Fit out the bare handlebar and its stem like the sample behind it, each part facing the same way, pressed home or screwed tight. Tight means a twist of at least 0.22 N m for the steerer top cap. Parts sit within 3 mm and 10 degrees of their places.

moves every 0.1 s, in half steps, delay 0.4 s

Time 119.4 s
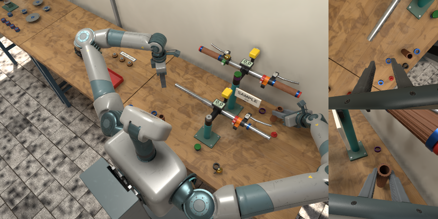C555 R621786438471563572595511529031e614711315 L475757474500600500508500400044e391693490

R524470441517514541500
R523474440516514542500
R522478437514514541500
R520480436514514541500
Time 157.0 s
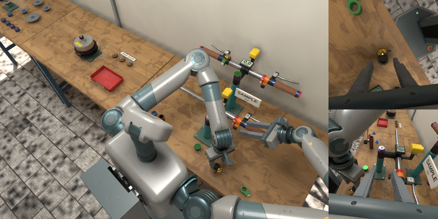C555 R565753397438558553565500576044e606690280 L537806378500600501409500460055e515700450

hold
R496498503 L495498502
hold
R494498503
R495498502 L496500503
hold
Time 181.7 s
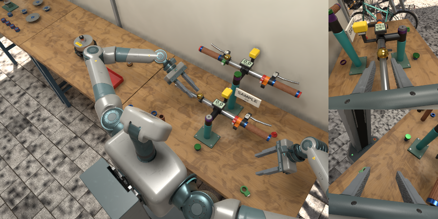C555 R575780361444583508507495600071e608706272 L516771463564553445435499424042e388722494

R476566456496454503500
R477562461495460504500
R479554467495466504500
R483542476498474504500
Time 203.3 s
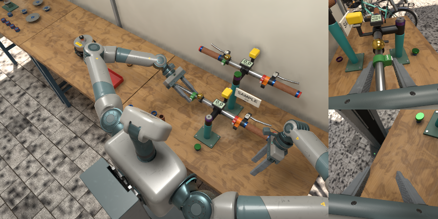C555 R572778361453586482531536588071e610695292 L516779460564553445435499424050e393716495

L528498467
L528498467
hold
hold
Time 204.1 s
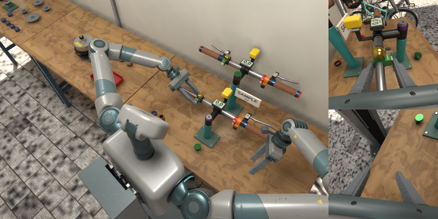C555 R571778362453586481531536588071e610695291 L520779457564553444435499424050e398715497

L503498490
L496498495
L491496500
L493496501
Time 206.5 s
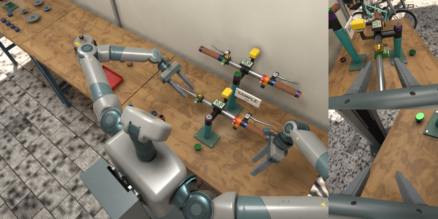C555 R572778361453586482531536588071e610695291 L505768467564553445435500424058e377717489

L401476448494546524500e513480505
L395482438491546522500
L390486426489546521500
L383492416486544518500
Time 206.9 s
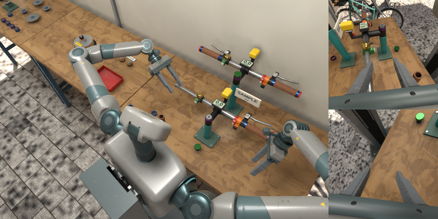C555 R572778361453586482531536588071e610695292 L488761466547559435423491436056e374716487

L383500409487540511500
L384514408488530505500
L385528408492520498500
L393552419498508490500
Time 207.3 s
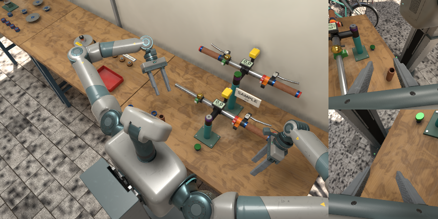C555 R572778361453586482531536588071e610695291 L470759455521560423412478459056e373716486

L406576437504496484500
L428598469508486477500e394584393
L457612505509478473500
L484618535510474472500
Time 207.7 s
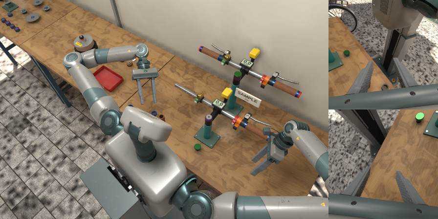C555 R572778361453586482531536588071e610695291 L451762440507556417407475475056e360725478

L503620551510474476500e463508454
L513610552509480482500e491468495
L516600542507488490500e521450533
L518582525e532456546
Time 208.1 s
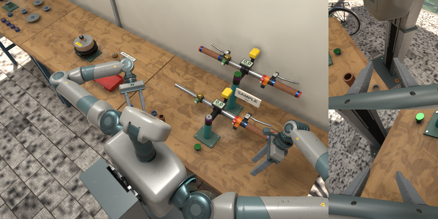C555 R571778360453586482531536588071e610695292 L440778436522557421407489466056e343738460

L516562508503498499500e532472542
L510538498e524478531
Le514486516
L500506496
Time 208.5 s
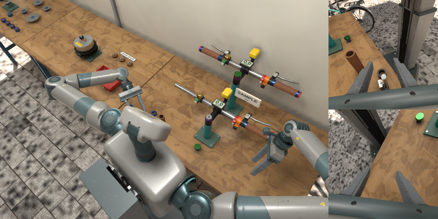C555 R572778361453586482531536588071e610695292 L442797444537556426410500456056e344732462

hold
hold
hold
L504520488
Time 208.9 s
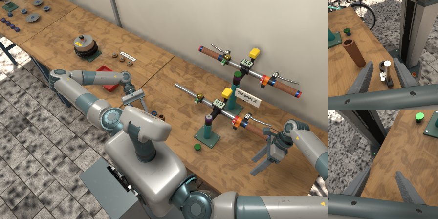C555 R572778361453586482531536588071e610695292 L443804445537557426411500455056e347729465

L509540478
L512552472
L511548474
L508536480
L506526485
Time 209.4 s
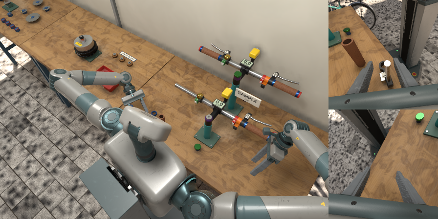C555 R571778361453586482531536588071e610695292 L444806444537557427411500455056e348729467

hold
hold
hold
L499500497502500501460
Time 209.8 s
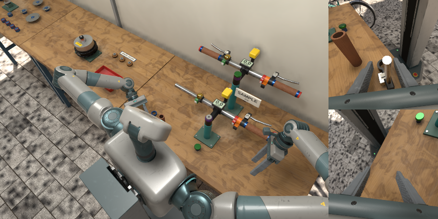C555 R572778361453586482531536588071e610695292 L446814440537557427411500455056e352729471

L499500497502500501460
L499498497500500500460
L501498498500500500490
L500498500500500500490
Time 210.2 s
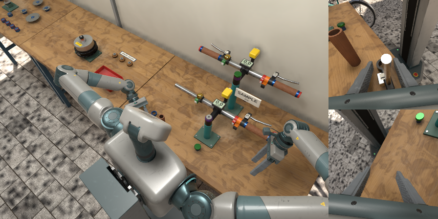C555 R572778361453586482531536588071e610695292 L446815440537557427411500455056e353729471

L500498500500500500490
hold
L499498497
hold
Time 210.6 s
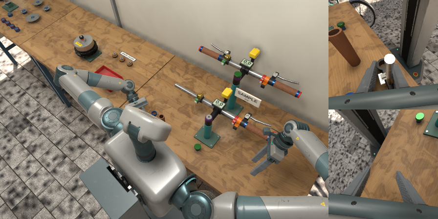C555 R572778361453586482531536588071e610695292 L446815440537557427411500455033e353729471

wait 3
L499478497e495494497
L502460501502498501500e486492488
L511448513504492502500e479492480
L525448529505482503500e479494480
L542460549506472505500
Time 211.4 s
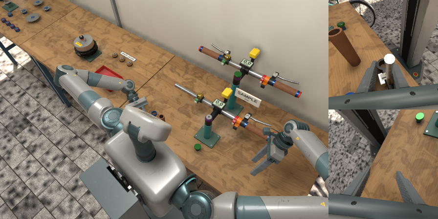C555 R572778361453586482531536588071e610695292 L446815440537557427411500455033e352729471

L556474565506462505500
L561486573505458503500
L564492576506456501500
L562496575504454500500
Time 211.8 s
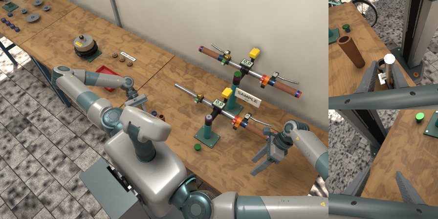C555 R571778360453586482531536588071e610695292 L449807443541559431414500449033e349728468

L560498574501454498500
L559500574500456496500
L558502571498458495500
L550506564498464495500
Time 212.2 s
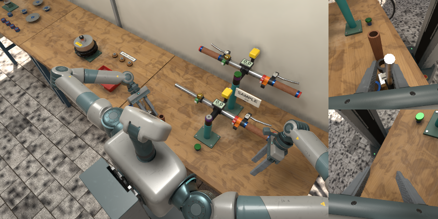C555 R572778361453586482531536588071e610695292 L459805456554563444428500430033e349727468

L543508556497470494500
L532508539498478495500
L521510525498484495500
L511506513499490497500
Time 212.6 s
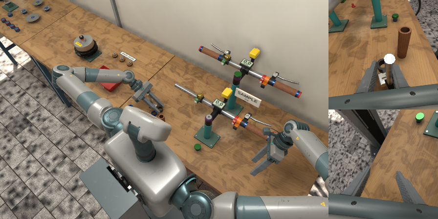C555 R572778361453586482531536588071e610695292 L469806468568561459448500414033e352727470

L504502505
hold
hold
L499514497
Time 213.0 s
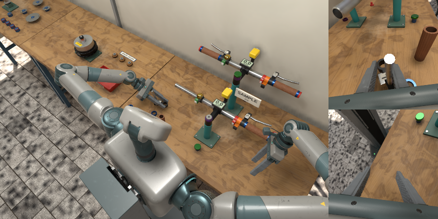C555 R572778361453586482531536588071e610695292 L474808476575558467460500408033e354728472

L499528497
L499534497
L498530499
L498524499
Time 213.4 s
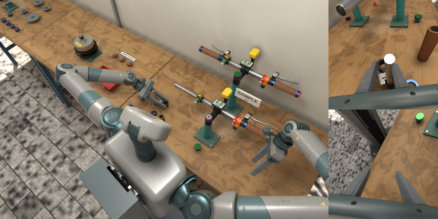C555 R572778361453586482531536588071e610695292 L475808476575558468461500408033e354728473

L499518497
L499510497
hold
hold
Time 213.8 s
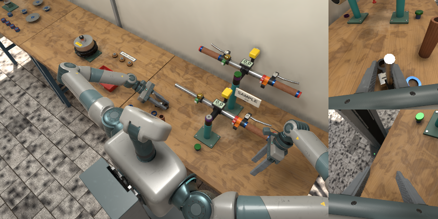C555 R572778361453586482531536588071e610695292 L475814476575558468461500408033e356728475

hold
hold
L499500497500500500522
hold
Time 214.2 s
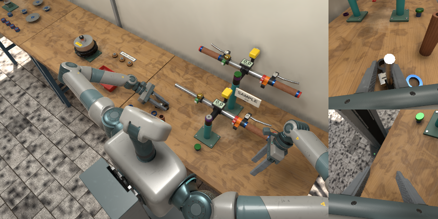C555 R572778361453586482531536588071e610695292 L475815476575558468461500408033e357729475

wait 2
L498494499
L490476502
L479454505
L471440508500500500503e458494460
L469436508502502501513
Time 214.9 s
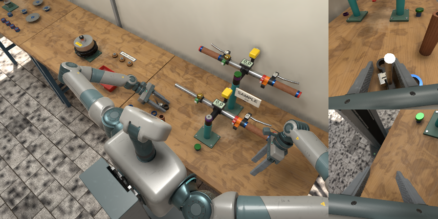C555 R572778361453586482531536588071e610695292 L475816476575558468461500408055e357729475

L473454504505510503500
L482472500509518505512
L488488494511530506500
L489494490512536506512
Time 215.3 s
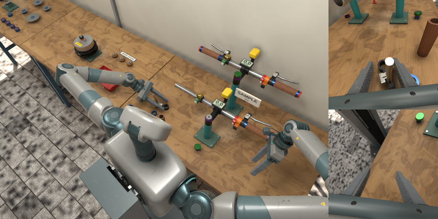C555 R572778361453586482531536588071e610695292 L471808477575558468461500408067e351728470

L486498488514542507500
L487498486514544507512
L488498489514544507500
L489498490512544506500
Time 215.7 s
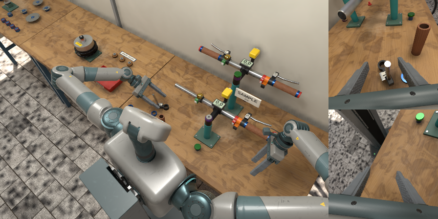C555 R572778361453586482531536588071e610695292 L468804477569561462450503413092e351727470

L490498493511546506500
L494498495510546507500
L496498495508546506500
L497498496506546505500
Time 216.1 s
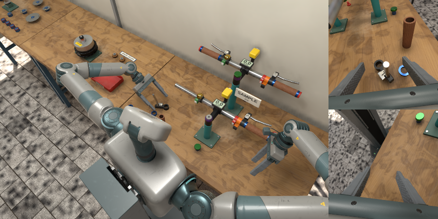C555 R571778361453586482531536588071e610695292 L466804476556568452430507429104e357727475

L498498499504546505500
L497498501503546506500e573494545
L497498501502546505500
L498496504501546507500
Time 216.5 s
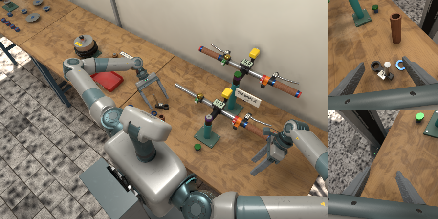C555 R572778361453586482531536588071e610695292 L465804475539572443413508451104e366727482

L498496504499546506500
L500496504497546505500
L500496504495544506500e582494534
L502496505495540506500
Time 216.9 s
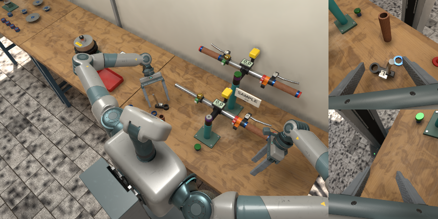C555 R572778361453586482531536588071e610695292 L464804476520574436403506477104e378726489

L505494507495532506500
L508494511495526504500
L513500514
L518504514
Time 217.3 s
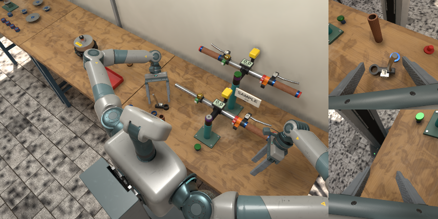C555 R572778361453586482531536588071e610695292 L464804477499573431400502503104e391726495

L513504509
L507502504
hold
hold
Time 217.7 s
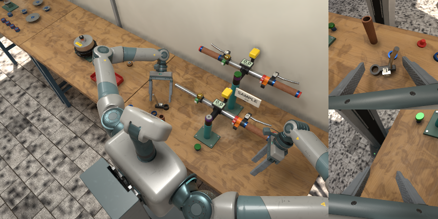C555 R572778361453586482531536588071e610695291 L466803479488571430402500517104e400726498

hold
L497522489
L495542479
L493554474
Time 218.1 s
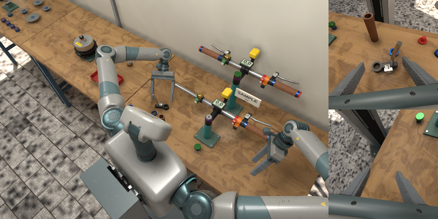C555 R572778361453586482531536588071e610695291 L468804480488571430402500518104e401726498

L494550477
L496538482
L496526487
L497514492
L498506495
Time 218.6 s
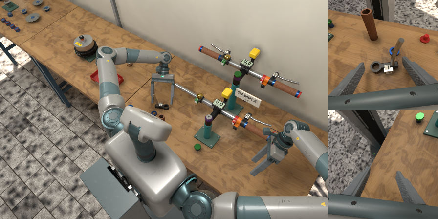C555 R572778361453586482531536588071e610695291 L467811477487571430402500518104e402729498

hold
L499498497500500500460
L499498497500500500460
L498498499500500500460
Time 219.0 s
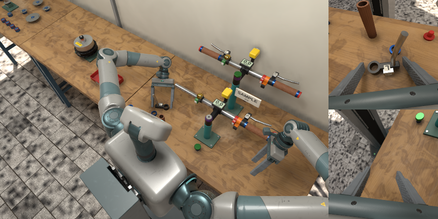C555 R572778361453586482531536588071e610695291 L467816476488571430402500518104e402731498

L498498499500500500490
L498498499500500500490
L499498497500500500490
hold
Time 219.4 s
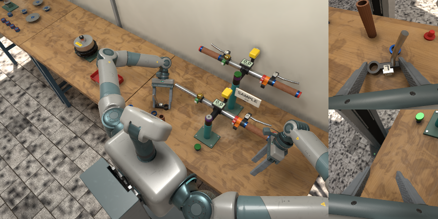C555 R572778361453586482531536588071e610695291 L467816475488571430402500518084e402731498

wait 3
L499476497e504484502
L499456497e496478500
L500448500503496504500
L501454498503488508500
L501464498505478516500
L502468501505470521500
L501472503508464524500
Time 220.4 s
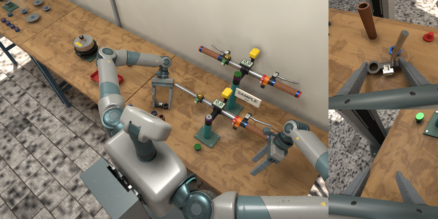C555 R572778361453586482531536588071e610695292 L467812475488571431402500517084e400728498

L503474504508462524500
L503474504507460526500
L502476505507460526500
L503478508507458526500
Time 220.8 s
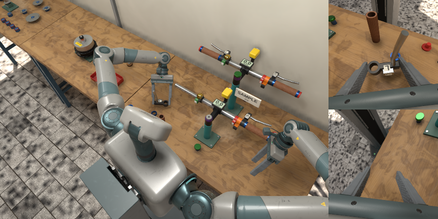C555 R572778361453586482531536588071e610695292 L467806476490572431401490504084e397726497

L503478508507458526500
L503480508505458525500e491482495
L503480508505460525500e488484496
L503480508502460526500e495486497
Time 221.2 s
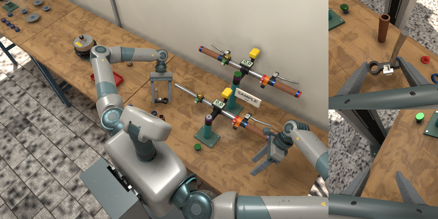C555 R572778361453586482531536588071e610695292 L467802477495574432405475480084e394724496

Re500494504 L503480508502458526500
L504482509502458526500
L504482509503458524500
L503482508501458523500
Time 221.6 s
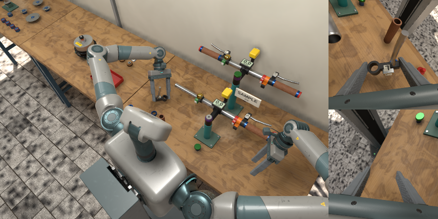C555 R572778361453586482531536588071e610695291 L468799479500575434418462457084e391721495

L503482511501458523500
R499498497 L503482511499458524500
L503484511499458524500
L503484511499458524500
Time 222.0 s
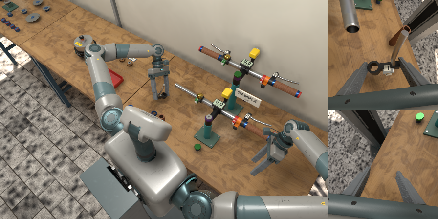C555 R572778361453586482531536588071e610694292 L469796480505576436438452438084e389719494

L505484512499458524500
L503484511497458523500
L503486511497458523500
L503486511495456522500
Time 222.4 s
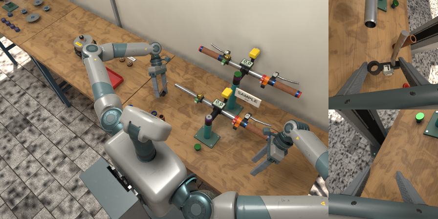C555 R572778361453586482531536588071e610694292 L469793483510577437463444426084e386719493

L506484510495456522500
L506484510495456522500
L505486512494458524500
L505486512492458523500
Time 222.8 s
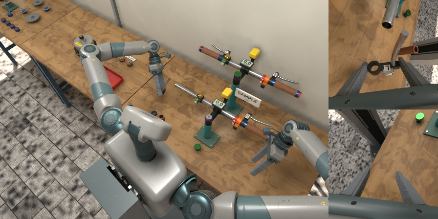C555 R572778361453586482531536588071e610694292 L470791485514578439491440421084e384718492

L505486512492458523500
L506486510492458520500e495492497
L506486510492458520500e495492497
L508486511492458520500e498492499
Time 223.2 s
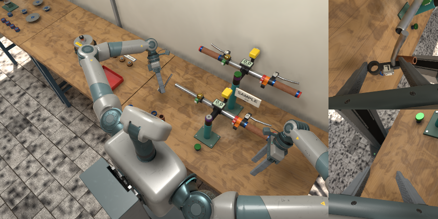C555 R572778361453586482531536588071e610694292 L471789487519578441520438424084e383718491

L507486513491456522500e496496498
L507486513489456521500e496496498
L508486511489458521500e496498498
L508486511488458519500e498496499
